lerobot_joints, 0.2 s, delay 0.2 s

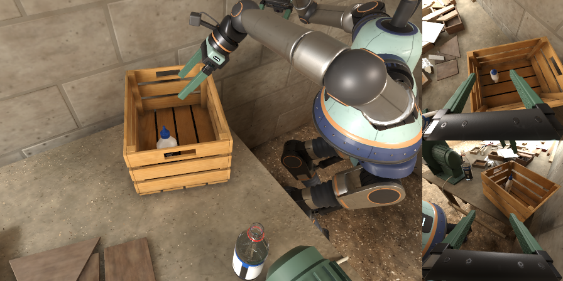R joints 60 48 -26 122 -77 82 -4, 386 -93 333, 20 78 -59, 96 -28 -5, 80. L joints -38 140 53 101 -93 70 74, 554 263 343, 62 21 -76, 32 -95 0, 80. Torso joints 225. Camera 327 827 792, 17 -65 -74, -97 -26 0
{"right_j1.pos": 60.3, "right_j2.pos": 47.5, "right_j3.pos": -25.6, "right_j4.pos": 122.3, "right_j5.pos": -77.4, "right_j6.pos": 82.0, "right_j7.pos": -4.1, "right_grip.pos": 100, "left_j1.pos": -38.4, "left_j2.pos": 139.5, "left_j3.pos": 53.1, "left_j4.pos": 101.3, "left_j5.pos": -92.8, "left_j6.pos": 70.3, "left_j7.pos": 74.3, "left_grip.pos": 100, "t1.pos": 224.9}

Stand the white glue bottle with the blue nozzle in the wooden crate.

{"done": true}
